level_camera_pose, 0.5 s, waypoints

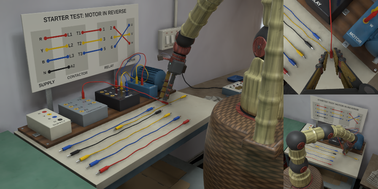R 108 511 1334, -29 96 -2, -6 0 100, 20. Base. Camera 561, 0 35 93, 100 1 0
R527628583471596498494500600020 B500500500

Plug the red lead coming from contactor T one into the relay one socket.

R526632584471596498493500600020
